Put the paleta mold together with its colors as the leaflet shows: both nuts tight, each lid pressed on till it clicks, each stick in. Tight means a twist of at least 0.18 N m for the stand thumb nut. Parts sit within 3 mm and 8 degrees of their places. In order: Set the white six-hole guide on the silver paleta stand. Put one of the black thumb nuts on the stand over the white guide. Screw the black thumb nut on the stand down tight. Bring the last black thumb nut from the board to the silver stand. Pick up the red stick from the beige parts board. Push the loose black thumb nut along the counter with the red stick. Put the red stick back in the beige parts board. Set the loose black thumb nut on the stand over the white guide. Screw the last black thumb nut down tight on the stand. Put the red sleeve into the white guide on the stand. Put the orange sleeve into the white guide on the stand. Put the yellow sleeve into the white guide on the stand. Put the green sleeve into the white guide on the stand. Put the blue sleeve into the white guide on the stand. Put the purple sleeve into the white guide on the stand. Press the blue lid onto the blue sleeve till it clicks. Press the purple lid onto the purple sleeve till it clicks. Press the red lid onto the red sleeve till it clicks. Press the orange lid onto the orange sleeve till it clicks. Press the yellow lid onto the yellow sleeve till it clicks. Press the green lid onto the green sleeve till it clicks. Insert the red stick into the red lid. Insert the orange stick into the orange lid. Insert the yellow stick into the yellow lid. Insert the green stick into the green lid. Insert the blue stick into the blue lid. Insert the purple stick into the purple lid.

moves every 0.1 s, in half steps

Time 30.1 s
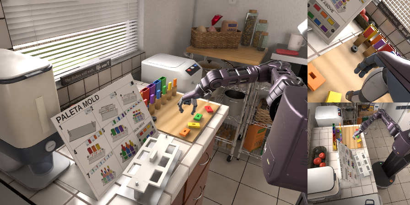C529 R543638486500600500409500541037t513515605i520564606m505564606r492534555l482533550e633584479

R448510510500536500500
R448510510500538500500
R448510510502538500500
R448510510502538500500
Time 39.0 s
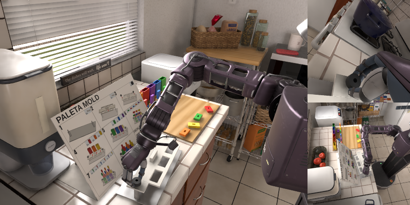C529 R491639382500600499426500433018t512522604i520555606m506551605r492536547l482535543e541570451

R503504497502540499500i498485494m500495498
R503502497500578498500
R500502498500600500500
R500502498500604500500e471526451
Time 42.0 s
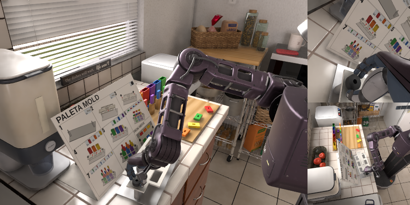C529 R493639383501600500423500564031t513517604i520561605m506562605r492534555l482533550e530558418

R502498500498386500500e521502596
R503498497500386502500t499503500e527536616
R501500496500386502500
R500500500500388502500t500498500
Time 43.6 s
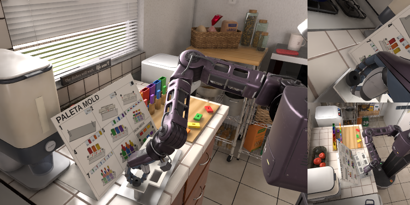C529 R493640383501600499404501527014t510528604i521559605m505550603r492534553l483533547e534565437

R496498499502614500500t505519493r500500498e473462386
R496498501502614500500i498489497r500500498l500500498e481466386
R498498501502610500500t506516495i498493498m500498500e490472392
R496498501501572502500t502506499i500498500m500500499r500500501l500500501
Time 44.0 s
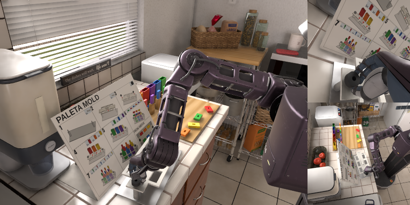C529 R494640382501600499448501585011t508528603i520556605m505548603r492534550l483533545e530558415

R494498500501530502500t501498500i501503500m500503500e500492467
Rt502495500i501505500m500505500
R498498501500494500500t503495500i500507500m500507501
R498500500500456498500t506492500i500504500m500509501r500500502l500500501e500508539
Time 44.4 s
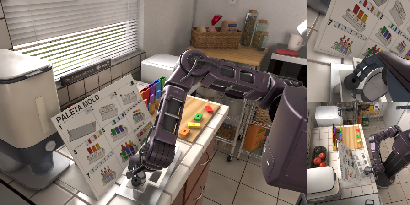C529 R493639383500600500449500586023t507522604i521562605m505554603r492534552l483533547e530557412

R499500498502416500500t507492501i499500501m500507502e506506574
R499500498500392502500t507494500i499499500m500505501l500500501
R502498499500386500500t502499500r499500502l500500501e521504596
R503498497500388500500l500500502e527538616
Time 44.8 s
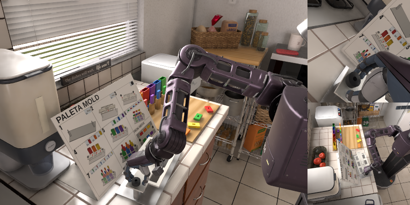C529 R493640383501600501404501528033t513516604i520561605m505560605r492534554l482533548e532558428

R500498498498388500500
R500500500498388501500t499501500r500500501
R502498499500394502500t500504500i500496500m501496500
R503496497500430502500i500501500
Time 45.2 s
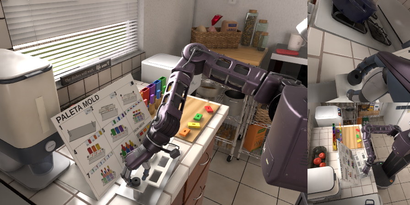C529 R492640383500600501410500456030t513518604i520563606m505559605r492534556l482533550e538561445

Rt500504501m500496501
R503498495498494500500t500503501m500501501
Rt500504500m500501500
R503500497500498500500t500505500i501500500
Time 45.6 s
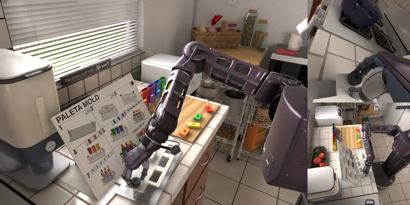C529 R493639383500600500413500450026t513523605i520564605m505559606r492534556l482533550e539560445

R503500497500506500500t500505500
R501500496500544498500
R501500496500584498500t500504500e481526477
R501500496500608500500t500505500i499500500
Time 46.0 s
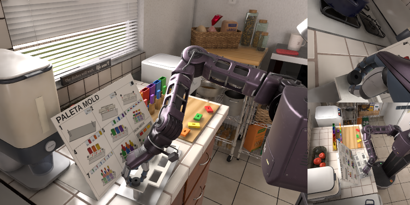C529 R493640383501600500401501486022t513527605i521564605m505559605r492534556l482533550e538563444

R501500496500616502500t500503499i499498500m500498500e466514432
R501500496502616500500t502511496i499494499m500495498r500500498l500500499e465482401
R499500496502614500500t503518493i499491499m500491497l501500498e471462384
R499498496502614500500t505519492i499491498m500492497r500500497e480466384
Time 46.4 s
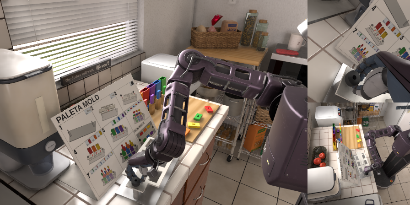C529 R493640383501600499421501562011t507532603i519558605m505552603r492534554l482533548e531561426

R497496497502608500500e489470388
R494496499502570500500t506507497i500498499m500501500r500500499
R495496497501532502500t505491502i500502501m500508502r500500502l500500501e501490465
Rt504480504i501505501m500511503
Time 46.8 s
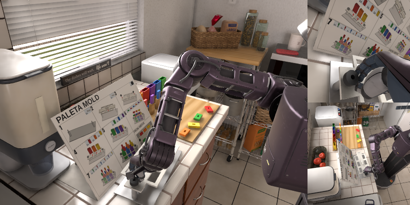C529 R493640383500600500453500588010t508534601i519558605m505555603r492534554l483533548e530558412

Rt505479504
R499498496t505482502r500500501l500500501
Rt502492501l500500501
Rt500499500m500501500l500500501
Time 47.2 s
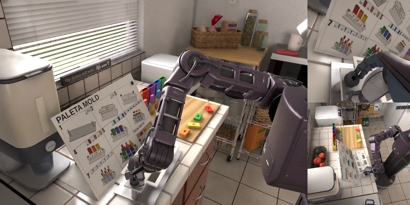C529 R493640383500600500453500588034t513514605i520561605m505561605r492534555l482533549e530557411

R498498501t499502500
R489498501500500498500
R487498501500476498500t500502500e499508520
R494500500500434498500t500501500e501516560
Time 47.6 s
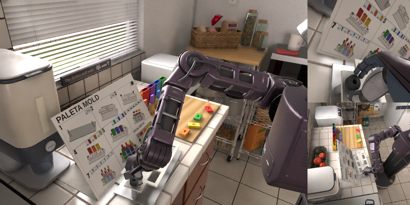C529 R491639383501600500443500582033t512516605i520561605m505561605r492534555l482533550e530558412

R498498500500402502500
R500498500498392501500t500502500
R502498499498388500500e524504595
R503500497500390500500t500501500e529542614
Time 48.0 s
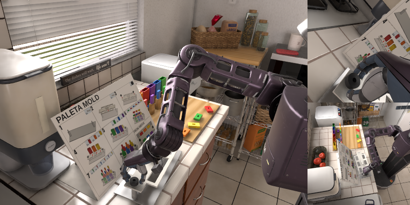C529 R491639383501600500402501520031t513518605i520561605m505561605r492534555l482533550e533559430

R502500499500388502500
R502500500498390501500
R500496498498412501500t500505500i500496500m500495500
R501496496498452501500i500501500
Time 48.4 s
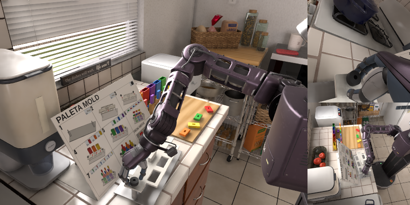C529 R490639383500600500411500455028t513520605i520562605m505559605r492534555l482533550e538562445

Rt500505500m500495500
R503498497500498500500t500505500m500495500
Rt500504500m500499500
R500500498t500504500i500501500m500501500
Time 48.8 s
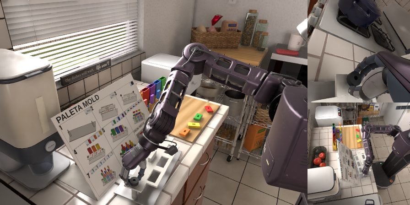C529 R491639383500600500412500452022t513525605i520563605m505556606r492534555l482533550e539561445

R500500498500522500500
R502500499500564498500t500505499i499497500m500495499e486522482
R500500498500598500500t501509497i499495500m500493498r500500497l500500498
R499500496502610500500t501510496i499495499m500493497l501500498e468520440
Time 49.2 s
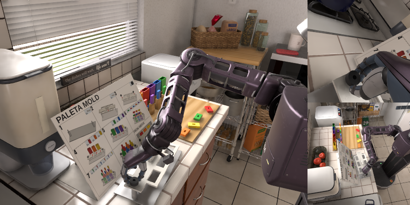C529 R491640384501600500400501499016t511527604i519561605m505552604r492534554l482533549e536565442

R501500496502610500500t502512496i500495499m500495498e466496415
R500500494502612500500t504513496i500496499r500500498l501501498e469464391
R497498495501612502500t505514495i500496499m500497499r500500498e476466389
R497496495504612501500t506516494i499494499m499495499r500500498l500500498e485470387
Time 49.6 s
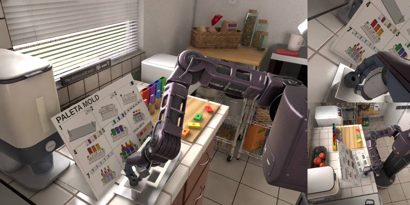C529 R492640384501600499428501570006t507533602i519556604m505547602r492534551l483533546e530561423

R495496495502588500500t507512496i500496500m500498500e493476405
R495496495501548502500t506499501i500501501m500505502r500500501l500500501
Rt506486503i501506501m500513502r500500503l500499502
R497496497500504500500t506481503i501507501m500514502r500500503l500501503
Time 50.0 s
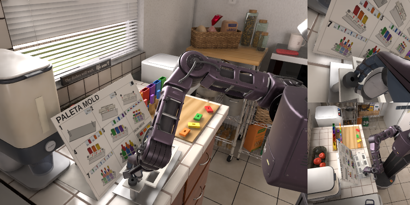C529 R491640384500600500453500588014t507530602i520558605m505555604r492534553l482533547e529558412

R497498495500478500500t507481503r500501503l500500503e502498517
R497500495500434500500t507485502r500500502e503510554
R499500498500402500500t503494500
R500498500500390500500t500501500
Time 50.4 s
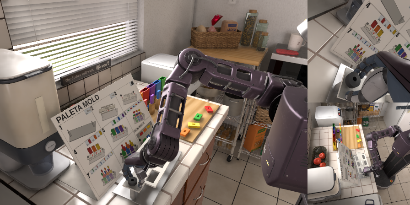C529 R490640383501600500418500557035t514514605i520561605m505561605r492534555l482533550e530559421

R502498499498388500500e523520605
R503498497498388500500t499503500e530550621
R502500500498388500500
R502500500500388502500
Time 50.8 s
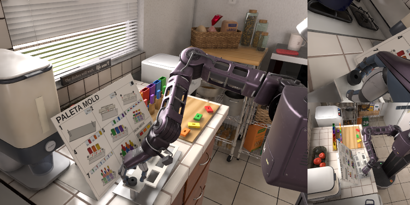C529 R490640383501600501402501481033t513517605i520564606m505561605r492534555l482533550e536564441

R503498497500412502500t500505500i500499500m500495500
R503498495498452501500
Rt500505500i500499500m501500500e504488501
Rt499504500m500501500
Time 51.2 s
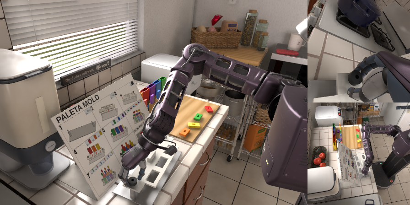C529 R490640383500600500412500452028t513522605i520565606m505560605r492534555l482533550e539562446

Rt499504500
R503498497500498500500t500504500
R503500497500522498500t500504500
R503500497500564498500t500504500
